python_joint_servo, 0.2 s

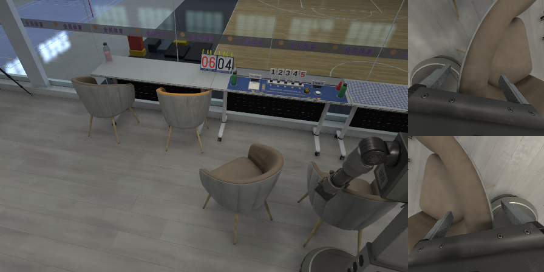R joints 9 23 -42 86 -35 -63 126, 400 -194 772, 21 1 -98, -73 -66 -16, 110. L joints 2 16 -34 88 -18 -69 104, 393 175 770, 22 0 -98, 76 -63 17, 110. Torso joints 943. Base. Camera -932 772 2269, 72 20 -67, 27 -96 0
right.servo_j([0.161, 0.401, -0.738, 1.504, -0.614, -1.104, 2.197])
right.gripper.move(0.110)
left.servo_j([0.027, 0.277, -0.599, 1.532, -0.313, -1.197, 1.823])
left.gripper.move(0.110)
torso.move(0.943)
base.move(0.000, 0.000, 0.000)

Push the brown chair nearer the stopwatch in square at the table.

right.servo_j([0.180, 0.403, -0.793, 1.448, -0.537, -1.050, 2.158])
right.gripper.move(0.070)
left.servo_j([0.048, 0.276, -0.626, 1.475, -0.291, -1.155, 1.822])
left.gripper.move(0.070)
